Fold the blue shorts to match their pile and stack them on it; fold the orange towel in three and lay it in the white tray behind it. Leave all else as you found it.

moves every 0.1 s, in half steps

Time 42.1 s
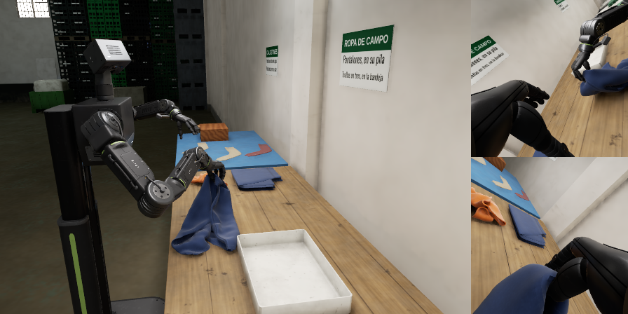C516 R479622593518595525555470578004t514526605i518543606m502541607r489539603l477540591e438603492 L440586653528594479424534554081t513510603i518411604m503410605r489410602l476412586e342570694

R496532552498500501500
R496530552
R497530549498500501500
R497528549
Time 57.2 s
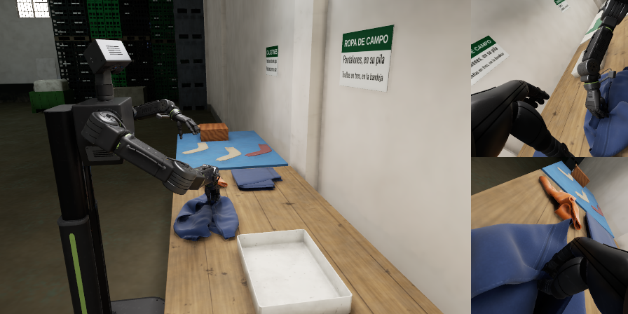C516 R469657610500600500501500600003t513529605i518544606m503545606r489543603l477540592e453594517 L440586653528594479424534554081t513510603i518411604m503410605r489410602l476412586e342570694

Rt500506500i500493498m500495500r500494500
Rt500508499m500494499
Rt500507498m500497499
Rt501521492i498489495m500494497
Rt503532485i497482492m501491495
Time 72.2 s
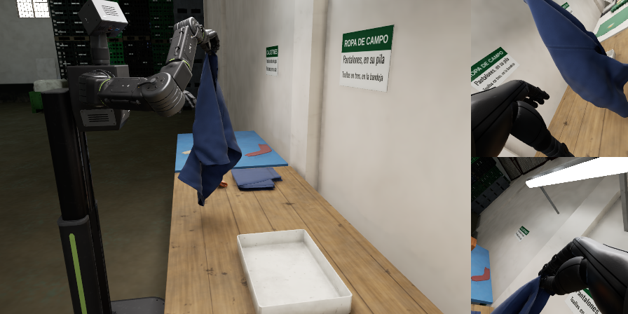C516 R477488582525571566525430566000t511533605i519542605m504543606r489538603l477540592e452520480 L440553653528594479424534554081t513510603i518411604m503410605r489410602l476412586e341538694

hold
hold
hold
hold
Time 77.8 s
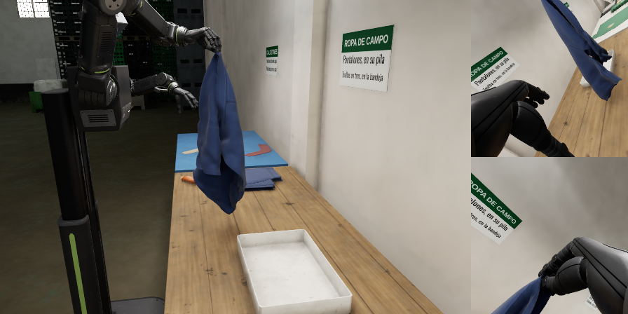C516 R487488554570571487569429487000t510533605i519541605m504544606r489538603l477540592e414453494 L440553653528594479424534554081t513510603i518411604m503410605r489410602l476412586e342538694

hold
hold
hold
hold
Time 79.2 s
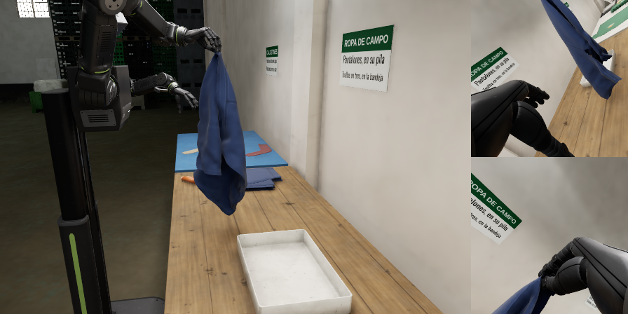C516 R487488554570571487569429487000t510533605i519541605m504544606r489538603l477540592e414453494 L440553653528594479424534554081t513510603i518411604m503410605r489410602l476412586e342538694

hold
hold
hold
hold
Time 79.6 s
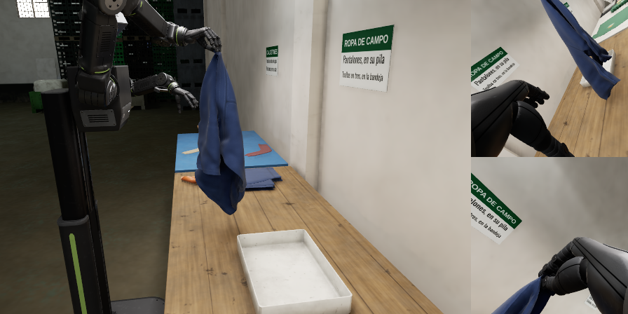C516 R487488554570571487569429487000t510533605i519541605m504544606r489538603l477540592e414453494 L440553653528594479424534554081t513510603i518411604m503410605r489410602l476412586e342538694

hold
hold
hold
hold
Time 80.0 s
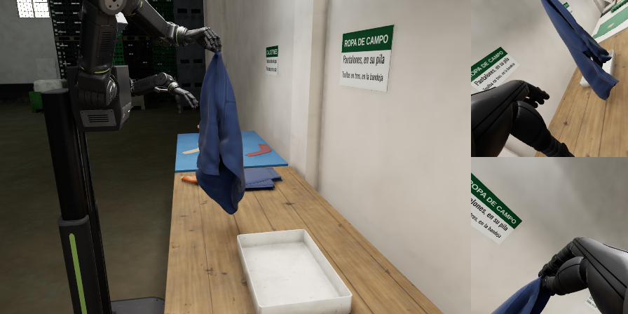C516 R487488554570571487569429487000t510533605i519541605m504544606r489538603l477540592e414453494 L440553653528594479424534554081t513510603i518411604m503410605r489410602l476412586e342538694

hold
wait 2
L496498497502500499500
L499500498503500501500
L501506502505500502500e503484505
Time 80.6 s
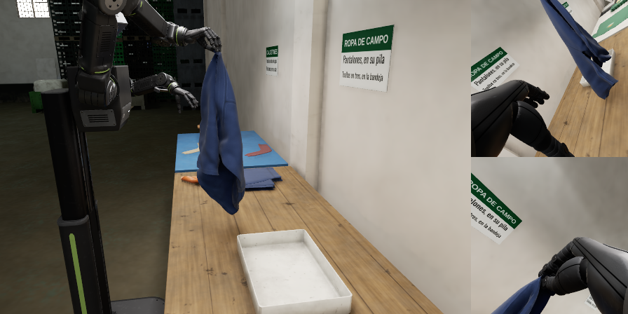C516 R487488554570571487569429487000t510533605i519541605m504544606r489538603l477540592e414453494 L440554654527594480424534555081t513510603i518411604m503410605r489410602l476412586e342538694

L505512504511500503500e507476510
L506520508515500503500e513464511
L511524508521500505500e516460517
L513532507525502505500e527452517
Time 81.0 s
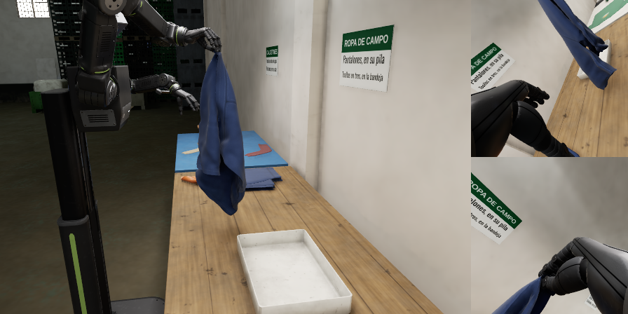C516 R487488554570571487569429487000t510533605i519541605m504544606r489538603l477540592e414453494 L442557656525596489423527558081t513510603i518411604m503410605r489410602l476412586e343533696

R495496496 L517536502530504505500e535452520
L521544498531510504500e550450521
L526548489531514504500e560456523
L530556475530518502500e576462523
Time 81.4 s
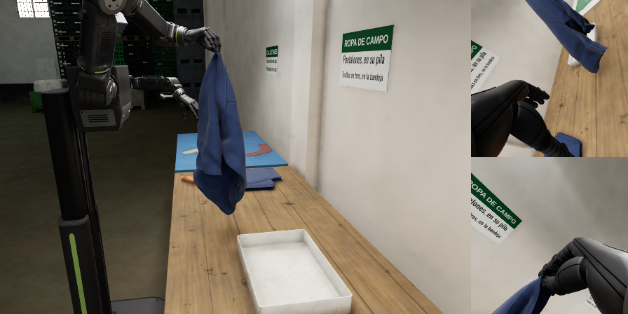C516 R487488554570571487569429487000t510533605i519541605m504544606r489538603l477540592e414452494 L446565656522597505426514566081t513510603i518411604m503410605r489410602l476412586e351524700

L532562458527524499500e587474519
L531568438520530496500e596486514
Re500502500 L526574418514534492500e601506507
R496498497 L520578397506538490500e602528500
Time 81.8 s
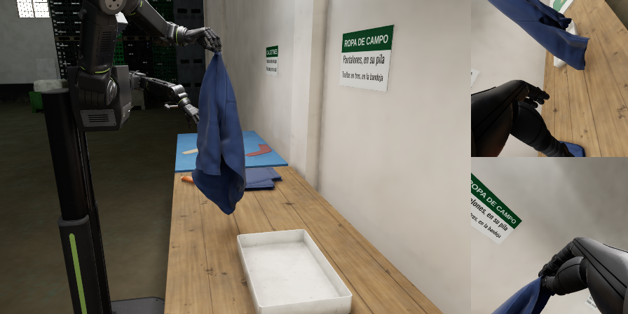C516 R487488554570571487569429487000t510533605i519541605m504544606r489538603l477540592e414452494 L452578646526596513439506579081t513510603i518411604m503410605r489410602l476412586e367521702

L507582374496538488500e600558492
L497578354484538488500e592580485
L483572341476536488500e577602475
L471562334467532486500e558618464
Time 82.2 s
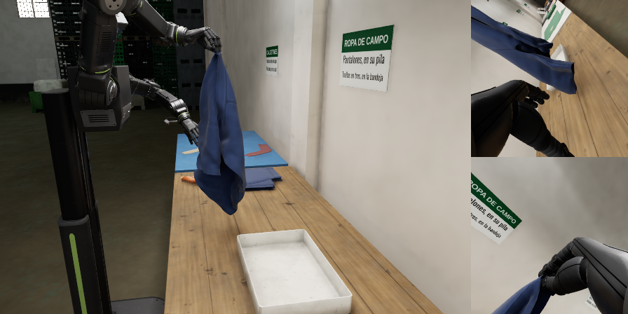C516 R487488554570571487569429487000t510533605i519541605m504544606r489538603l477540592e414452494 L452591621533594498458517589081t513510603i518411604m503410605r489410602l476412586e383533701

L459550334459526488500e535630454
L451536336455520488500e511638444
L448520347450512488500e486638435
L448506360449504489500e464634428
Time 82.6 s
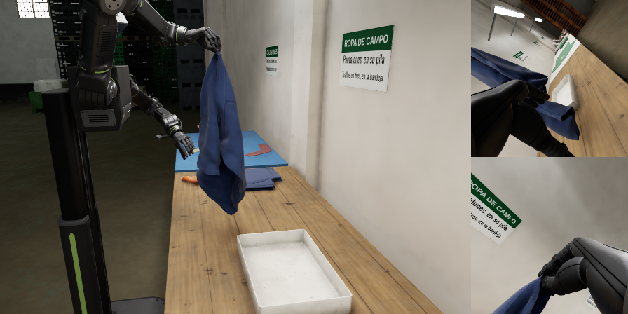C516 R487488554570571487569429487000t510533605i519541605m504544606r489538603l477540592e414452494 L445597593538587470470542586081t513510603i518411604m503410605r489410602l476412586e387556692

L451496379451496492500
L454490397452490494500
L461488419457484496500
L468488436462482497500
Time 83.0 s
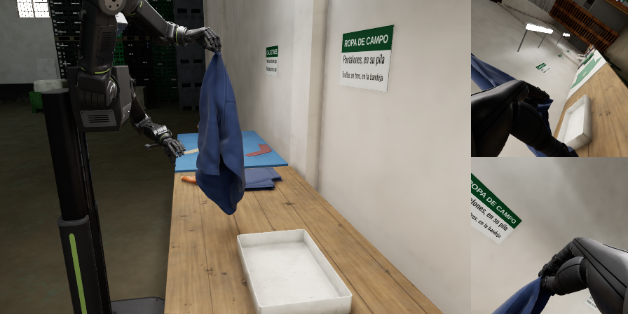C516 R487488554570571487569429487000t510533605i519541605m504544606r489538603l477540592e414453494 L438595575544575450467565569081t513510603i518411604m503410605r489410602l476412586e376575679

L475488452468480499500
L478490467473478501500
L482494478478478501500
L485496485482480500500
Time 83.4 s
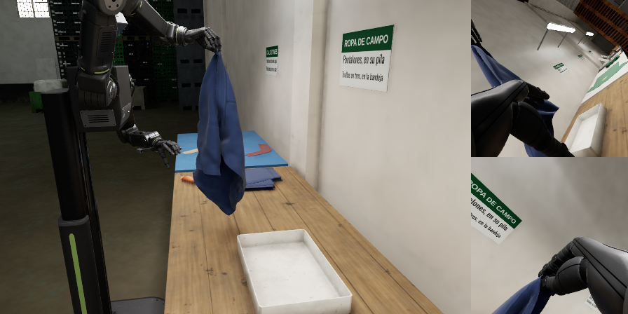C516 R487488553570571487569429487000t510533605i519541605m504544606r489538603l477540592e414453494 L435593569550567445460574553081t513510603i518411604m503410605r489410602l476412586e361584666

L489500492488484502500e442512456
L491500496492486502500e458506468
Le473502478
L495500498497494499500
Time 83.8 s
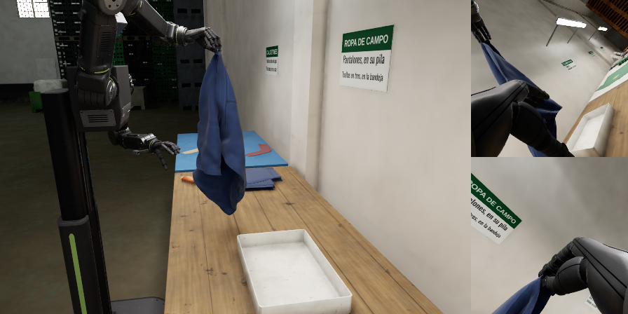C516 R487488553570571487569429487000t510533605i519541605m504544606r489538603l477540592e414452494 L434593568553565445455576547081t513510603i518411604m503410605r489410602l476412586e353586660

hold
hold
L497498499500500500500
hold
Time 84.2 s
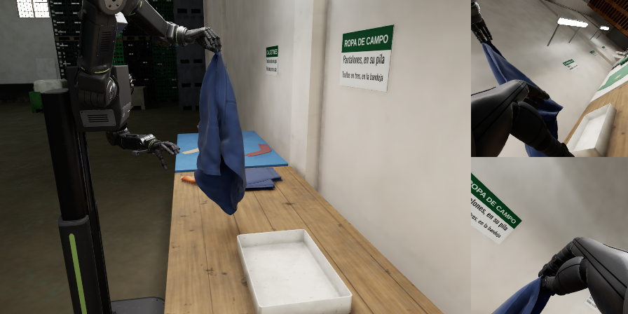C516 R487488553570571487569429487000t510533605i519541605m504544606r489538603l477540592e414452494 L434593568554564445455577546081t513510603i518411604m503410605r489410602l476412586e351586658

hold
L498500501
hold
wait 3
L501498502496498505500t500499500i500501500m500502500r500502500l500501501
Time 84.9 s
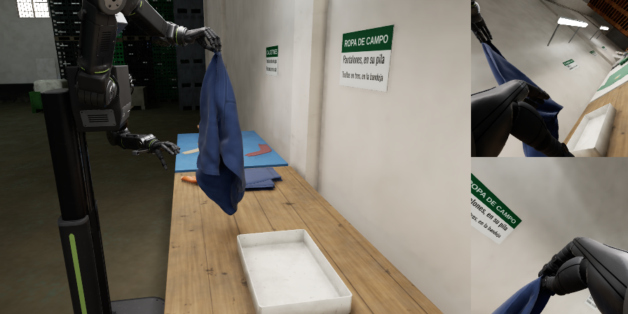C516 R487488553570571487569429487000t510533605i519541605m504544606r489538603l477540592e414452494 L434593568554564445455577546081t513510603i518411604m503410605r489410602l476412586e351586658

L504496503490496507500t500496501i500505501m500505500r500505500l500503502
L507494505488494511500t500496501i500505501r500505500
L509494504486494512500t500493501i500507501m500505500r500505500l500503502
L512494505484494513500t500495501i500503500m500501500r500505500l500504502
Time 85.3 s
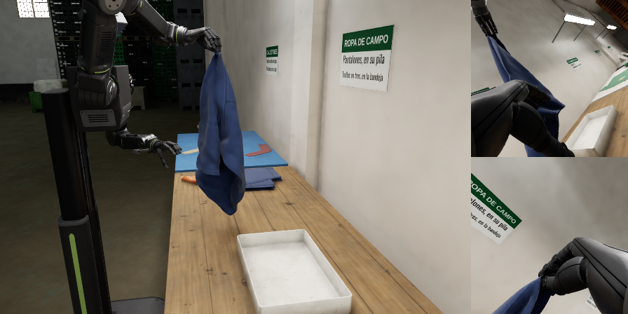C516 R487488553570571487569429487000t510533605i519541605m504544606r489538603l477540592e414452494 L436593569552564443450577540078t513506604i518417605m503415605r490415602l476415587e351586657

L512494505483492516500t500491502i500504501m500502501
L513494507483492516500t500499500i500501500m500502500r500502500l500501500
L512494505482490517500t500495500i500503500l500501500
L513492507480490518500t500488501i500507501m500504500
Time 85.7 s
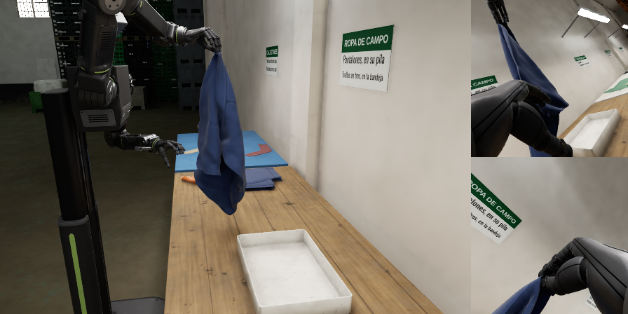C516 R487488553570571487569429487000t510533605i519541605m504544606r489538603l477540592e414452494 L438592570548562439441575530069t513500605i518420606m503418605r490419602l476418589e350587655

L513492507480490518500t500478500i500511501m500506500
L513492507480490518500t500505499i500497500m500501500
L515492508480490518500i500494499
L515494508478490518500
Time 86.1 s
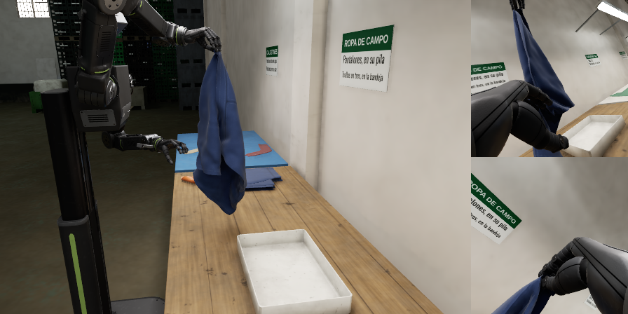C516 R487488553570571487569429487000t510533605i519541605m504544606r489538603l477540592e414452494 L441591571545560434432571517061t513495606i518422606m503421605r490419602l476419589e348588651

L515492508478490518500
L515492508476490519500
L515492508477490521500
L515492508477488521500
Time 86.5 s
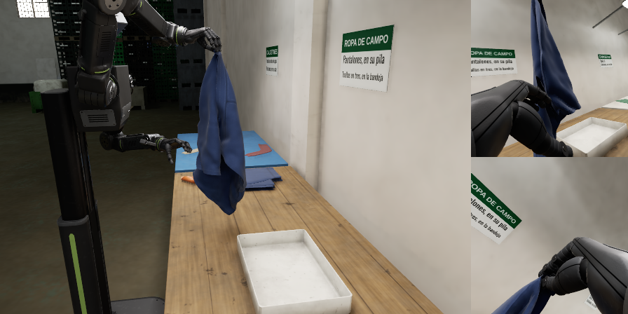C516 R487488553570571487569429487000t510533605i519541605m504544606r489538603l477540592e414452494 L444589572543555428423564503070t513502604i518420606m503420605r490419602l476419589e347589647

L515494508477488521500
L517494507477488521500
L517492507476488519500
L518492508476490519500
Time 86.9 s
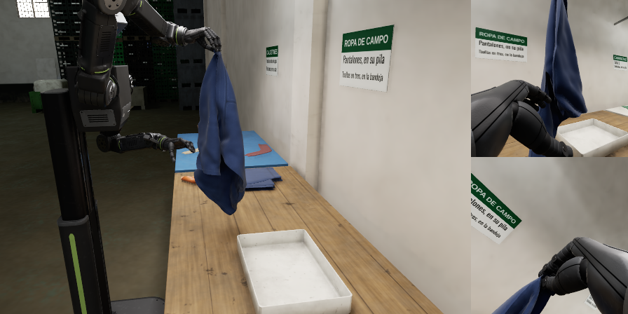C516 R487488553570571487569429487000t510533605i519541605m504544606r489538603l477540592e414452494 L447588573541550424416553490070t513502604i518420606m503420605r490419602l476419589e346590641

L515492508476490519500e498506471
L515492508479490520500e499506469
L514492509479488520500
L514492509479488520500
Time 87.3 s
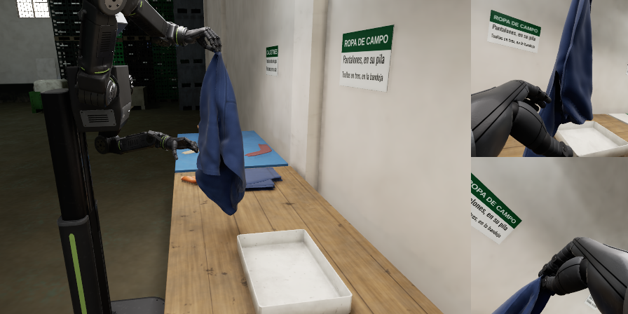C516 R487488553570571487569429487000t510533605i519541605m504544606r489538603l477540592e414452494 L450587574540545420411540478070t513502604i518420606m503420605r490419602l476419589e346591636

L514494509478490518500
L514494506478490518500
L514494506480490518500
L513494507480490518500
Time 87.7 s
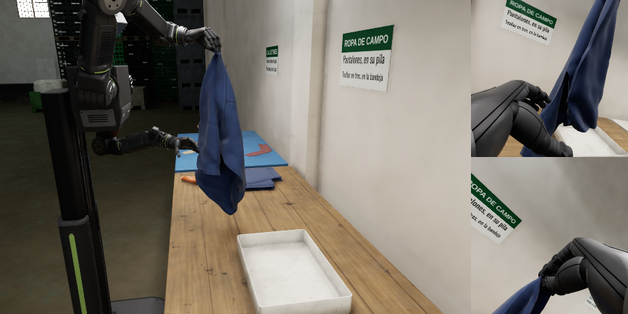C516 R487488553570571487569429487000t510533605i519541605m504544606r489538603l477540592e414452494 L453586575540538417409526468070t513502604i518420606m503420605r490419602l476419589e345592629

L513492507480490518500e506502472
L513492507482492517500e509504484
L510492506483492516500e511504492
L510494506485492515500e511504492
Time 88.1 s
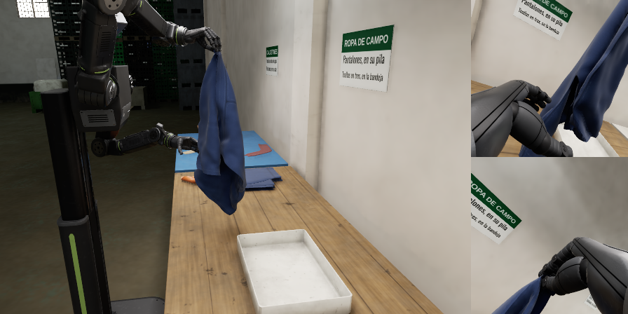C516 R487488553570571487569429487000t510533605i519541605m504544606r489538603l477540592e414452494 L456585576541533415409513462070t513502604i518420606m503420605r490419602l476419589e347592625

L510496506484492513500e509504491
L510496506486492512500e509504491
L507496505486494512500e509502491
Le506502494
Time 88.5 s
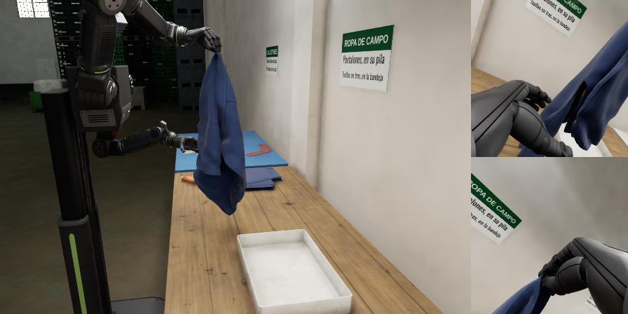C516 R487488553570571487569429487000t510533605i519541605m504544606r489538603l477540592e414453494 L458584577542529414410502457070t513502604i518420606m503420605r490419602l476419589e348593624

hold
hold
hold
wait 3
L505500493500502500500t500498500i500501500m500502500r500502500l501508503
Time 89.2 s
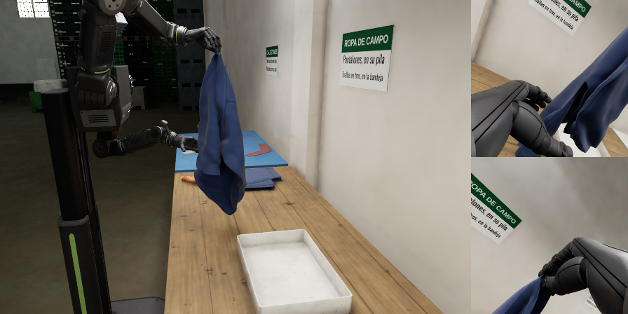C516 R487488553570571487569429487000t510533605i519541605m504544606r489538603l477540592e414453494 L458584577542528414410500456070t513502604i518420606m503420605r490419602l476419589e349593624

L510504485500504500500t500495500i500506500m500505500r500507500e524506512
L518508479497506499500t500495500i500510500r500505500e536510521
L521510475497506499500t500495500i500504500m500505500r500505500l500503501e544510531
L522510470497508499500t500495500i500504500m500505500r500505500e549510528
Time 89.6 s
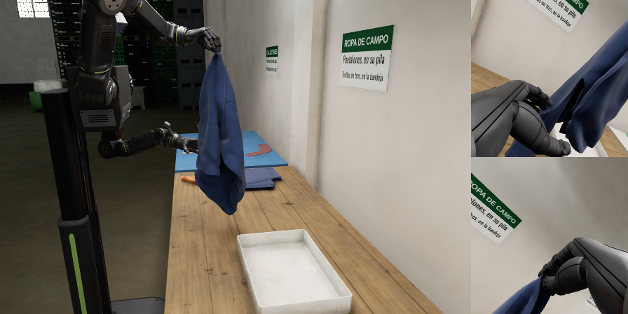C516 R487488553570571487569429487000t510533605i519541605m504544606r489538603l477540592e414453494 L462585573539527412409500459058t513497605i518427606m503425605r490425602l477427592e354594626

L522510468499510498500t500495500i500502500m500505500e547508520
L520512465499510498500t500496500m500501500e545508508
L519510463497510499500t500487499i500507499m500503499r500505500l500504500e540506499
L518510461497508499500t500497500i500501500m500501500r500503500l500502500e539506493
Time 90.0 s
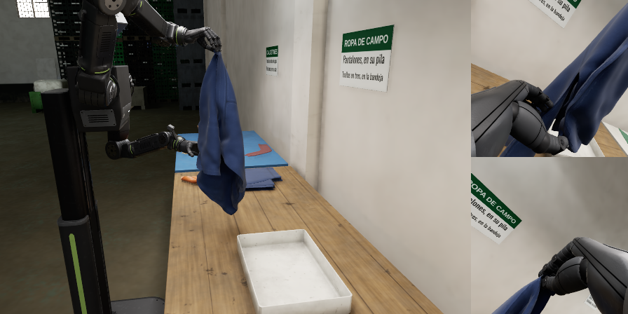C516 R487488553570571487569429487000t510533605i519541605m504544606r489538603l477540592e414453494 L465587567534525410406500465045t513488604i518432605m504429605r490430602l477429592e361596628

L517510459498508501500t500501500i500499500r500499500l500499500
L517510459500506500500r500498500
L515510460500506500500r500498500
L513510461499506498500
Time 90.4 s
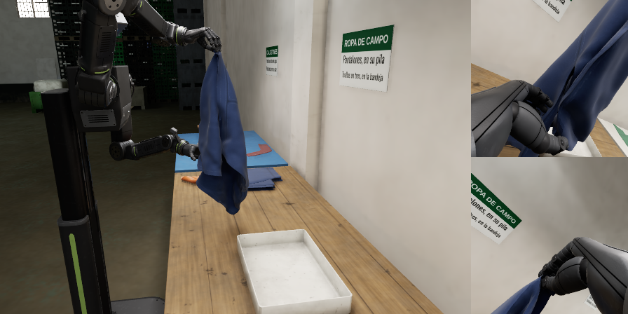C516 R487488553570571487569429487000t510533605i519541605m504544606r489538603l477540592e414453494 L469589560531525408405500468049t513491604i518430605m504429605r490429602l477427592e367596626

L510508463499506498500
L507506467500506500500
L506504472500506500500
L503502480
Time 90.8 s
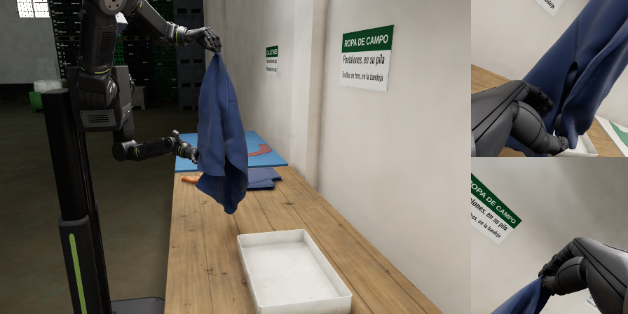C516 R487488553570571487569429487000t510533605i519541605m504544606r489538603l477540592e414453494 L470590554527524407404500472049t513491604i518430605m504429605r490429602l477427592e371597623

hold
hold
hold
hold
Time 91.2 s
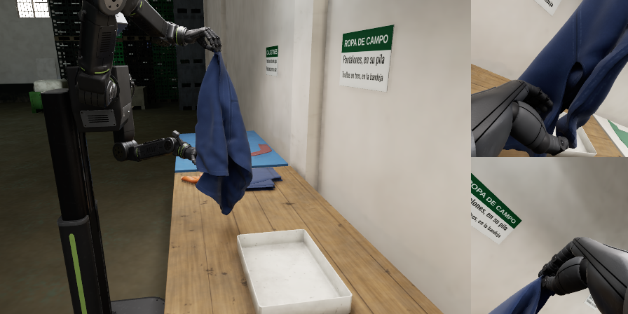C516 R487488553570571487569429487000t510533605i519541605m504544606r489538603l477540592e414453494 L470591553527524407404500472049t513491604i518430605m504429605r490429602l477427592e372597623

hold
hold
L491496514500498500500
L485492524500494500500
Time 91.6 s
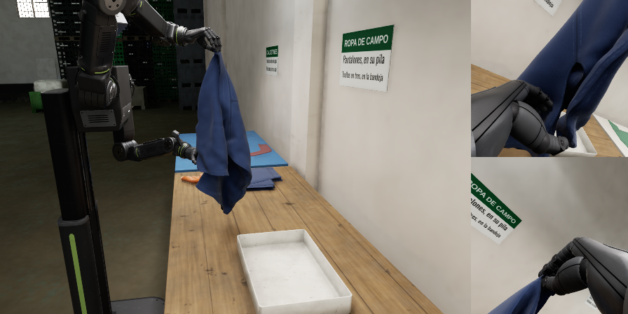C516 R487488553570571487569429487000t510533605i519541605m504544606r489538603l477540592e414453494 L470590554528525407404500472049t513491604i518430605m504429605r490429602l477427592e371597623

L480488535500492500500
L476484540500490500500
L474484545503490501500
L474484548503490501500
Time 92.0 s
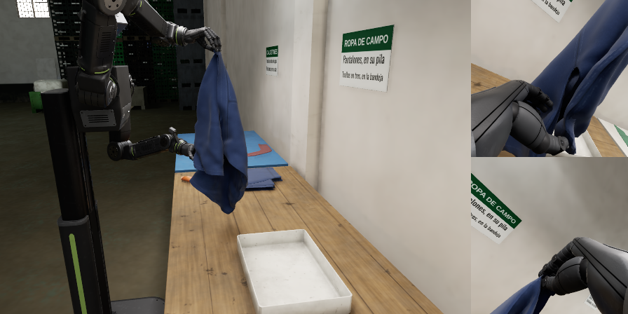C516 R487488553570571487569429487000t510533605i519541605m504544606r489538603l477540592e414453494 L467588561533526409406500466049t513491604i518430605m504429605r490429602l477427592e365596624

L473484551503490501500
L472484549503488501500
L474482548502488499500
L474482545502490499500e467492520
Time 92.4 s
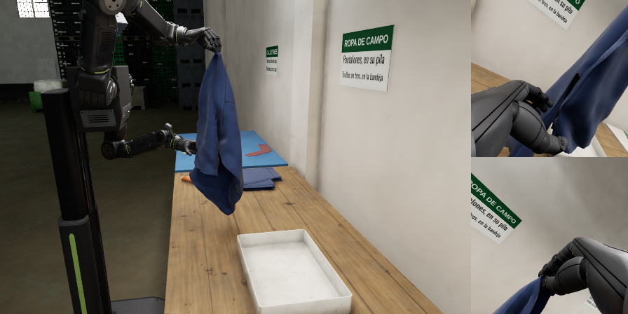C516 R487488553570571487569429487000t510533605i519541605m504544606r489538603l477540592e414453494 L462585569539527412408500460049t513491604i518429605m504429605r490429602l477427592e358595625

L476484540500490500500e476494531
L480488535500492500500
L487492523
hold
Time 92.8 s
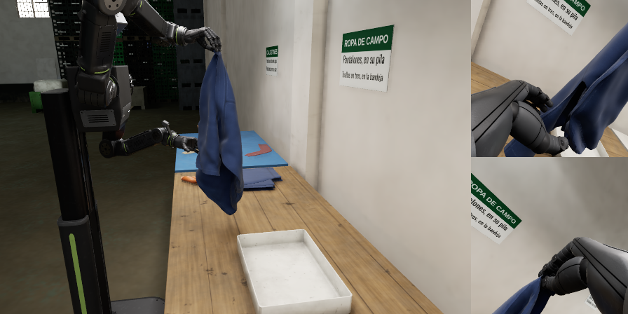C516 R487488553570571487569429487000t510533605i519541605m504544606r489538603l477540592e414453494 L460584575542527414410500456049t513491604i518429605m504429605r490429602l477427592e354594630

hold
hold
hold
hold
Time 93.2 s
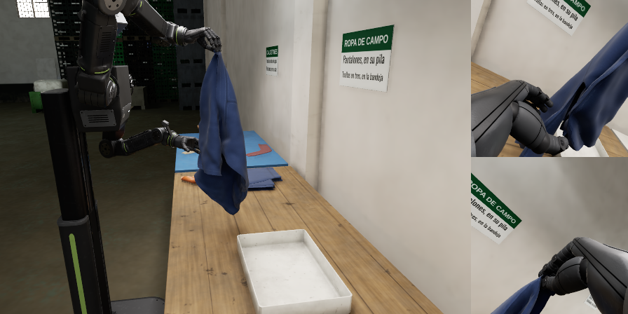C516 R487488553570571487569429487000t510533605i519541605m504544606r489538603l477540592e414453494 L460584575542527414410500456049t513491604i518429605m504429605r490429602l477427592e353594630

L496498500
hold
hold
hold
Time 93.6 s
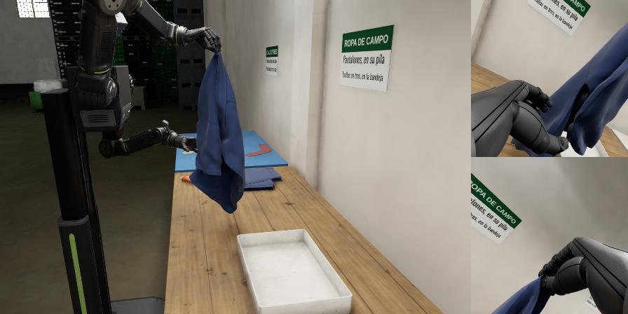C516 R487488553570571487569429487000t510533605i519541605m504544606r489538603l477540592e414453494 L460584575542527414410500456049t513491604i518429605m504429605r490429602l477427592e353594630

hold
hold
hold
hold
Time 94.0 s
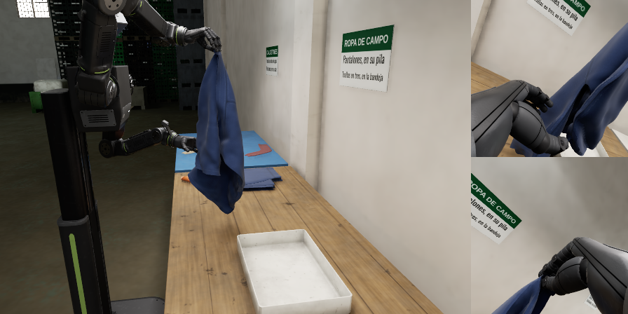C516 R487488553570571487569429487000t510533605i519541605m504544606r489538603l477540592e414453494 L460584575542527414410500456049t513491604i518429605m504429605r490429602l477427592e353594630

hold
Le504500507
Le519500540
Le540498574
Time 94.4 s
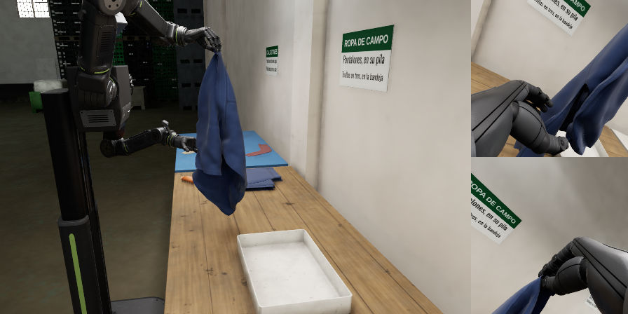C516 R487488553570571487569429487000t510533605i519541605m504544606r489538603l477540592e414453494 L460584575542527414410500456049t513491604i518429605m504429605r490429602l477427592e354594631

Le556494597
Le567488605
L496500502500500500500e576480604
Le581472602
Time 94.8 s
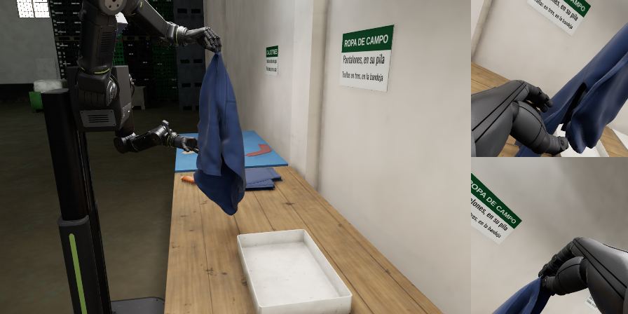C516 R487488554570571487569429487000t510533605i519541605m504544606r489538603l477540592e414453494 L460584575542528414410500456049t513491604i518429605m504429605r490429602l477427592e364593648

Le590462597
R497498499 L496498502e587458583
R504498503 L490496503500496500500e552472551
R509498504 L481496503500492500500e513490516
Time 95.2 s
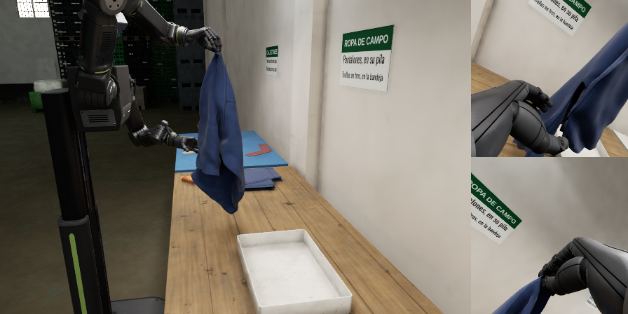C516 R488488554570571487569429487000t510533605i519541605m504544606r489538603l477540592e414453494 L459583575544528414411500455049t513491604i518429605m504429605r490429602l477427592e377587662

R513496507 L471494502501488502500
R513496507 L468492499500486500500
R516498509 L468492499500486500500
R517498511 L469494501500484500500
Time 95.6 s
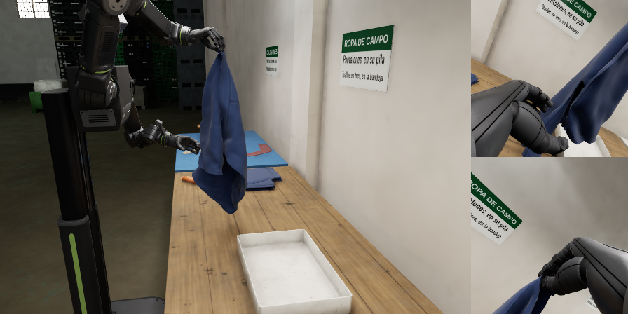C516 R490488555570571487569429487000t510533605i519541605m504544606r489538603l477540592e416453496 L454582575550528418415500448049t513491604i518429605m504429605r490429602l477427592e373588660

R518498513 L470494503500482500500
R519498515 L471494504500482500500
R517496516 L472494503500480500500
R514498518 L475494504500480500500e468510470
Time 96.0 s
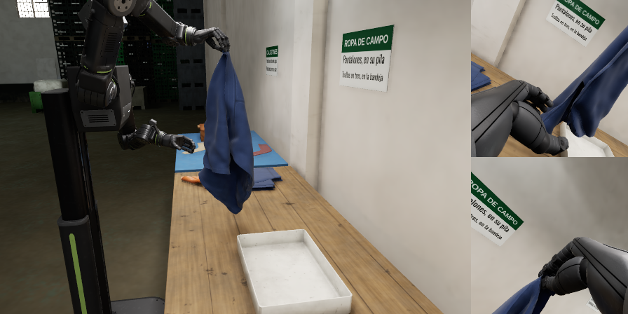C516 R494488558569571487570429487000t510533605i519541605m504544606r489538603l477540592e419453498 L450582576559528424421500438049t513491604i518429605m504430605r490429602l477427592e365590655

R512498518501500497500 L478496505500480500500
R513498520 L483496507500480500500
R514496522 L487496509502478499500
R514498522499500498500 L491498509500478500500
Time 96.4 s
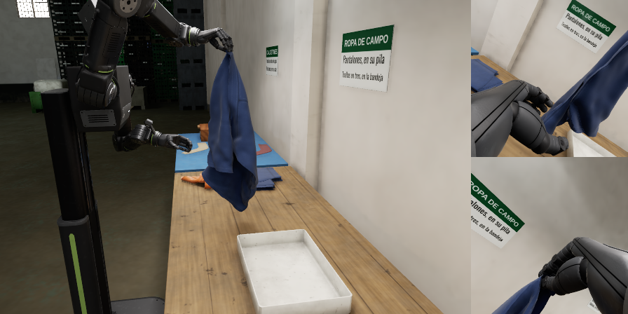C516 R497488561570570487569429487000t510533605i519541605m504544606r489538603l477540592e421453502 L448581578568529432429500429049t513491604i518429605m504430605r490429602l477427592e360592649

R512496523498500496500 L493500508500478500500
R511498526e510496531 L496500509500478500500
R511498528500500496500e509496534 L498500510500478500500
R509498529 L502500512500478500500
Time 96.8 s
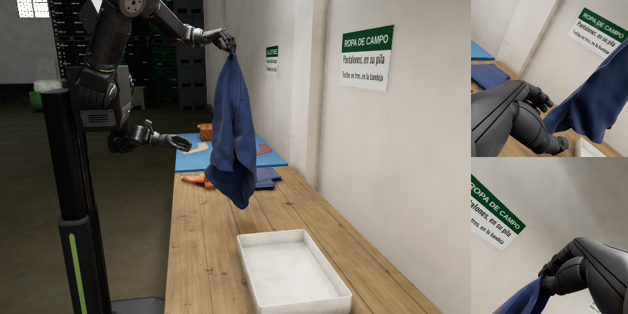C516 R500488565571569487568428487000t510533605i519541605m504544606r489538603l477540592e423453507 L448581580576529442439500421049t513491604i518429605m504430605r490429602l477427592e357593643

R507498530 L505502513500478500500
R506498528 L507504512500478500500
R506498528501500497500e504498534 L511504512500480500500
R503496528e499494537 L511502512500480500500e495504464
